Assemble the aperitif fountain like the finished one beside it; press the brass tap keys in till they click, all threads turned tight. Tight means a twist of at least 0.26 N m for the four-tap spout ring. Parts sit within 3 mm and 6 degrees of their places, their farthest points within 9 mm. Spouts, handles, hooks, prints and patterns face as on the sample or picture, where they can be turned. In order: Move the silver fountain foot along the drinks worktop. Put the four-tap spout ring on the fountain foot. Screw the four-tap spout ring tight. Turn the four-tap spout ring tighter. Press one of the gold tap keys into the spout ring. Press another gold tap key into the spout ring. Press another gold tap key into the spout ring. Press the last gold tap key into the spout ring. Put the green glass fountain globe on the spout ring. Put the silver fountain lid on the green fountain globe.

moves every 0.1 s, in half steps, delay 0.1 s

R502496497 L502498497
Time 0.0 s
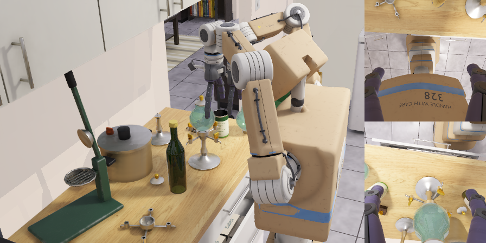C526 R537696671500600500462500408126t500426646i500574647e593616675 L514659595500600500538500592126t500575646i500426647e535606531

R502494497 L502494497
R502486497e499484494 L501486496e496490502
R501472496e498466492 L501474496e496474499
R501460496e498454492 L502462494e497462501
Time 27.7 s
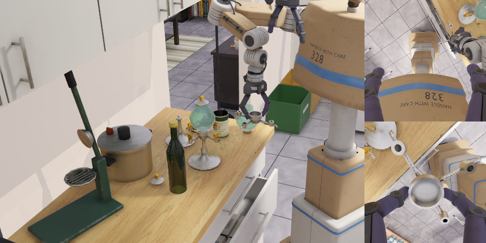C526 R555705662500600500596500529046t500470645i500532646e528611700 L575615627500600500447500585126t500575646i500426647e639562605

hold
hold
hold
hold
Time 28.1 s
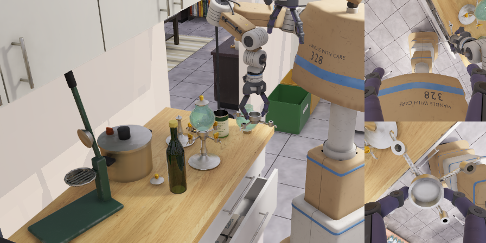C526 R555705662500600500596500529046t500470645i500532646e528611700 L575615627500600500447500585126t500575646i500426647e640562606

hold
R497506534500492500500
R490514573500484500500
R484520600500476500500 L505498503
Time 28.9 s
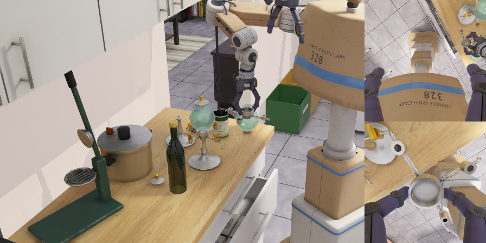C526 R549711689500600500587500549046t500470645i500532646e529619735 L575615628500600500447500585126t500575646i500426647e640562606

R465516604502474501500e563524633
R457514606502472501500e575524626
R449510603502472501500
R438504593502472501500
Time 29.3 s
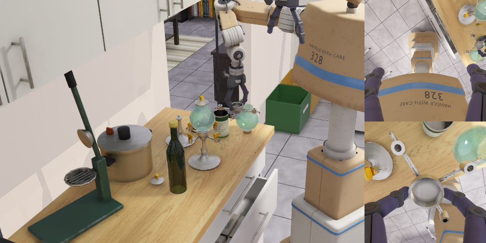C526 R540715711501600500576500565046t500470645i500532646e544624761 L575615627500600500447500585126t500575646i500426647e640561605

R428498584501472503500
R413488570501474503500
R404484554502474501500
R392482537502472501500
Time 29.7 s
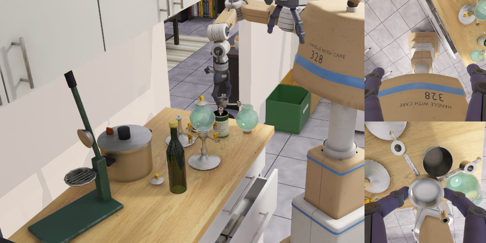C526 R523715728501600500562500578046t500470645i500532646e550626767 L575615627500600500447500585126t500575646i500426647e640561605

R386486520501472503500
R386494502501474503500e440478434
R386500487501472503500
R386504473501472503500
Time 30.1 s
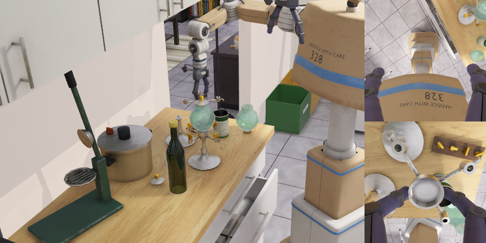C526 R500715732501600500546500589046t500470645i500532646e539622754 L575615627500600500447500585126t500575646i500426647e640562605

R397510463501474503500
R414510460501478503500
R439508465501482503500
R471504478
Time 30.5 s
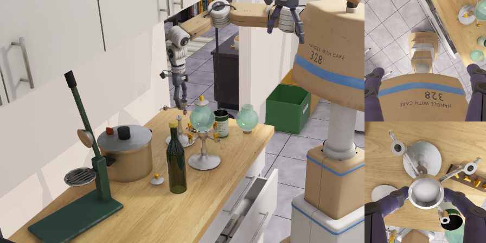C526 R480718725501600500531500595046t500470645i500532646e528625732 L574615627500600500447500585126t500575646i500426647e640562605

R494498491
hold
R505494496501500503500
hold
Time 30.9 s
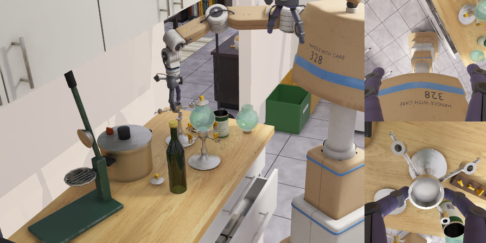C526 R477718724501600500528500596046t500470645i500532646e528626730 L575615628500600500447500585126t500575646i500426647e640562606

hold
R514510504
R523524513
R520528513
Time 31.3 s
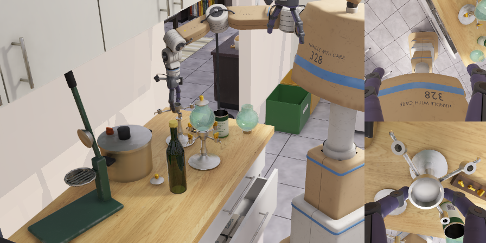C526 R478720724500600500528500596046t500470645i500532646e528627732 L575615627500600500447500585126t500575646i500426647e640562605

R511522505
R507516500
R507512497
hold
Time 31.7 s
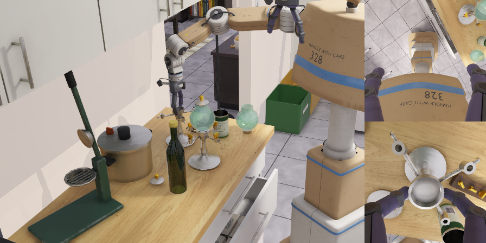C526 R479726725500600500528500596046t500470645i500532646e528630732 L575615627500600500447500585126t500575646i500426647e640562605

R504498498
hold
hold
R503496499499544502500
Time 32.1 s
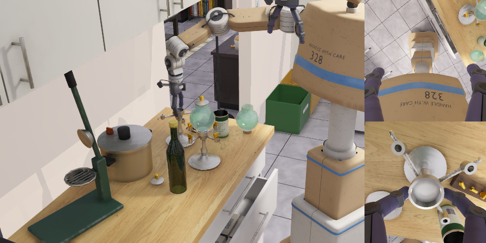C526 R479726725500600501528499596046t500470645i500532646e528630732 L575615627500600500447500585126t500575646i500426647e640562605

R504498501499588502500
R504498501499608502500
R504498501498610499500
R507498500498610499500
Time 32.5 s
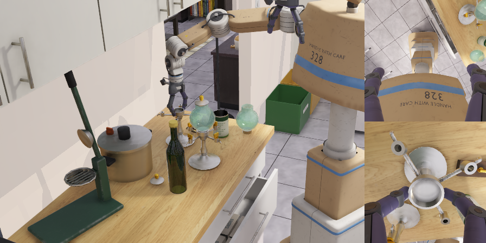C526 R479727725500600501577500564046t500470645i500532646e528633732 L575615627500600500447500585126t500575646i500426647e640562605

R507498500500612500500
R507498500500612500500
R508498498500610500500
R510498499500612500500
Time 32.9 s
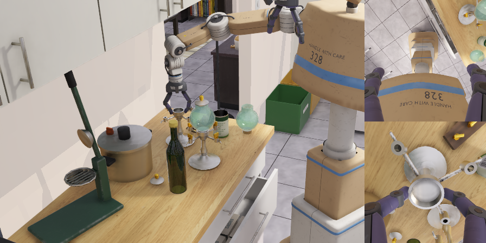C526 R479727725500600500599500489046t500470645i500532646e529636731 L575615627500600500447500585126t500575646i500426647e640562605

R511498498500610500500
R511498498500610500500
R511498495500610500500
R511498495500610500500e497506493
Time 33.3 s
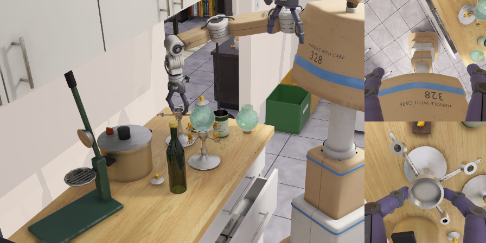C526 R479727726500600500562500422046t500469645i500532646e529638732 L575615627500600500447500585126t500575646i500426647e640562605

R511498495500612500500e497500493
R509496494500610500500e494500491
R510498492500608500500e497504491
R510498492500610500500e497504491
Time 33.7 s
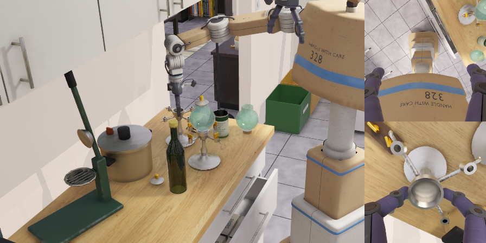C526 R479727726500600500486500401046t500469646i500531646e529638732 L575615627500600500447500585126t500575646i500426647e640561605

R508498491498610499500e496502488
R507496493498610499500e495504485
R506496492500608500500e497504486
R506498492500610500500e497504486
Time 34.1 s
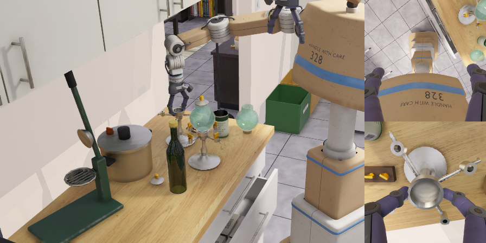C526 R480727726500600500420500440046t500469646i500531646e529638732 L575615627500600500447500585126t500575646i500426647e640561605

R504496491500612500500e497502486
R503498492499610502500e495504489
R503498492499610502500t500526492i500462485e497506491
R503498492499612502500t500509498i500486497e496508488
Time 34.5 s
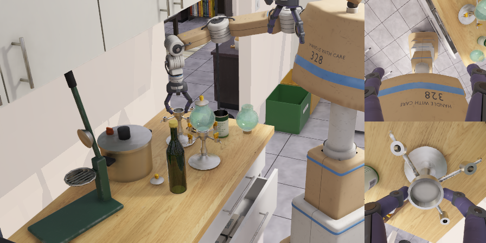C526 R480727725500600500401500515046t500469646i500531646e529638731 L575615627500600500447500585126t500575646i500426647e640562605

R502498494500602500500t500499500i500501500e497506483
R502498494500566500500t500497500i500503500
Rt500496500i500504500
Rt500492500i500508500
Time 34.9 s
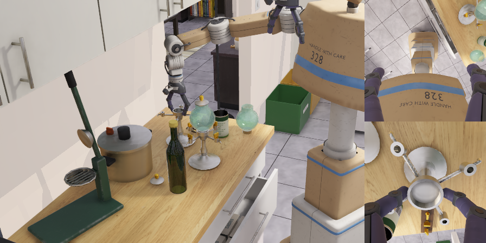C526 R479727725500600500427500568052t500466646i500534646e529639730 L575615627500600500447500585126t500575646i500426647e640562605

R507496500
Ri500504500
hold
R509494501
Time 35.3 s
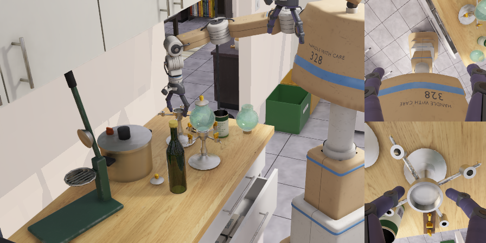C526 R479727725500600500427500568065t500459646i500540646e529639730 L575615627500600500447500585126t500575646i500426647e640562605

R511494502
R511494502
hold
hold
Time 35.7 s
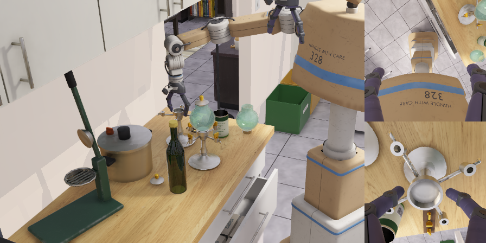C526 R479727725500600500426500568065t500459646i500540646e529639732 L575615627500600500447500585126t500575646i500426647e640562605

hold
R508494498500486500500t500498500i500502500
R509492497500468500500
R508492498499436502500t500499500
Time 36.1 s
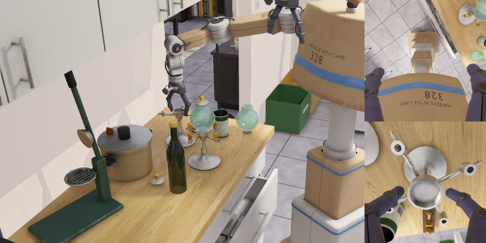C526 R480727725500600500422500563067t500458646i500541646e529638732 L575615627500600500447500585126t500575646i500426647e640562605

R507494500499406502500
R507496500500392500500
R507496497500388500500t500501500i500499500
R507496497500388500500t500505500i500493500
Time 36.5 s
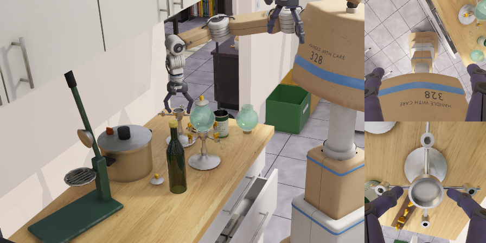C526 R480726725500600500400500502069t500457646i500542646e529637734 L575615627500600500447500585126t500575646i500426647e640562605

R506496499500388500500t500501500i500499500
R506496499500390500500
R506496499500390500500t500499500
R507496500500390500500e496484492
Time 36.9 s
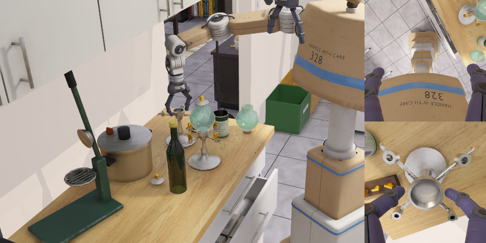C526 R480726725500600500429500429065t500459646i500540646e529635733 L575615627500600500447500585126t500575646i500426647e640562605

R507496500500388500500
R506494499500390500500
R506496499499390502500
R506496499499388502500
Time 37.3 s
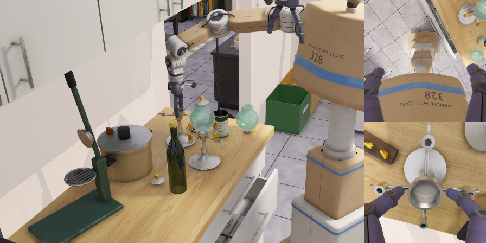C526 R480726725501600500502500400065t500459646i500541646e529631733 L575615627500600500447500585126t500575646i500426647e640562605

R506496499500390500500
R506496499500388500500e498500489
R506496499500390500500
R507496500502390501500e498504496
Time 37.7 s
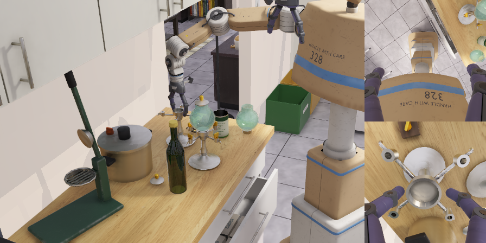C526 R480726725501600500573499432065t500459646i500541646e529630733 L575615627500600500447500585126t500575646i500426647e640562605

R506496499501388503500
R506496499499388502500e498508499
R504498501500396500500
R504510501500434500500
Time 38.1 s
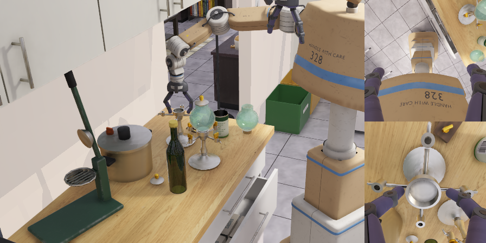C526 R480726725500600500600500505065t500459646i500541646e529630734 L575615627500600500447500585126t500575646i500426647e640562605

R504518498500482500500
R506514499500542500500
R506504499500586500500
R506498499500610500500
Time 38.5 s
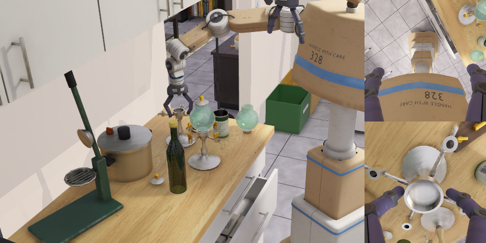C526 R480730725500600500600500504066t500459646i500541646e529633732 L575615627500600500447500585126t500575646i500426647e640562605

R506496499502614501500
R507496500502612501500
R507496500500612500500
R506496502500614500500
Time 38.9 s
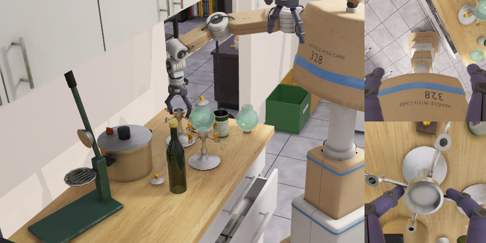C526 R480730725500600500572500430066t500459646i500541646e529636733 L575615627500600500447500585126t500575646i500426647e640562605

R506496499500612500500
R507496500500612500500
R507496500500614500500
R507496500500612500500
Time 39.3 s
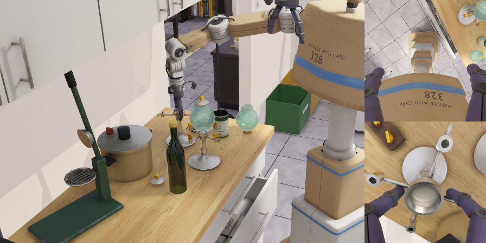C526 R480730725500600500499500400065t500459646i500541646e529639732 L575615627500600500447500585126t500575646i500426647e640562605

R507496497500612500500
R507496497500612500500t500499501
R508496498500612500500
R508494498500612500500
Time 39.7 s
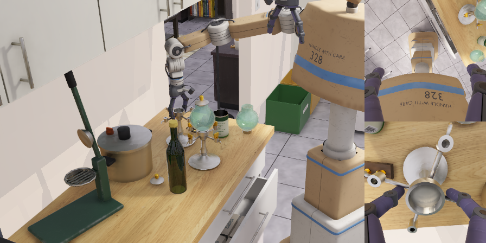C526 R480730725500600500426500432066t500459646i500541646e529641730 L575615627500600500447500585126t500575646i500426647e640562605

R508496498500612500500
R507496497499612502500
R508496498500614500500
R507494500500614500500t500500499
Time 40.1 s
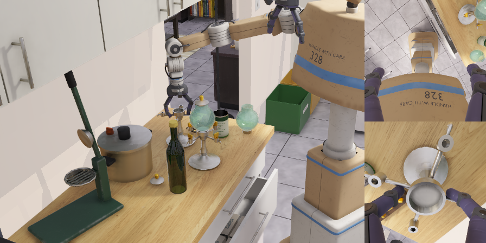C526 R480730725500600500400500507066t500459647i500541646e529643729 L575615627500600500447500585126t500575646i500426647e640562605

R507496497502612501500
R508496498502612501500
R508496498500604500500
R507494500499570502500
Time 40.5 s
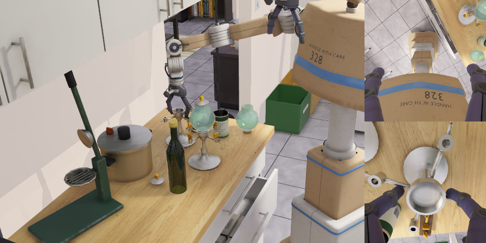C526 R480730725500600500436500577066t500459646i500541646e530644729 L575615627500600500447500585126t500575646i500426647e640562605

hold
R507496500500504500500
hold
hold
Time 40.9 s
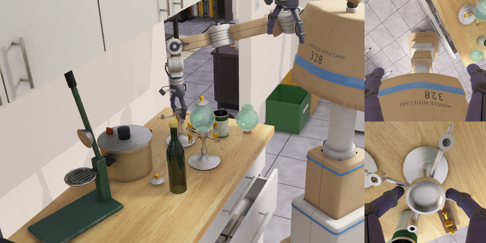C526 R480730725500600500453500588066t500459646i500541646e530644729 L575615627500600500447500585126t500575646i500426647e640562605

hold
R508494498
hold
R508488498502492501500t500498500i500501500
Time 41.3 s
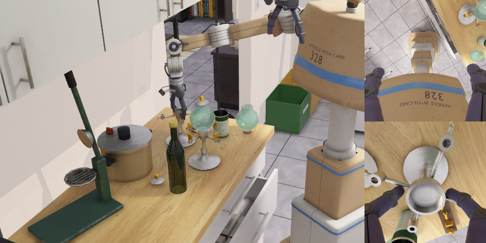C526 R480730725500600500453500588066t500459646i500541646e530644729 L575615627500600500447500585126t500575646i500426647e640562605

R509476497500478500500
R509474497500452500500
R508484498499422502500
R508492498500398500500
